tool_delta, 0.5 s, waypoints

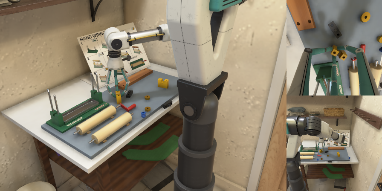R -145 655 1177, 0 100 0, 19 0 -98, 19, tips 0 -13 198, 15 9 199, -15 9 199. Base. Camera 706, -1 49 87, 100 3 0

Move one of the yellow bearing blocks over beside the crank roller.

R500500499500500500510t500493500i505503500m495503500 B500500500
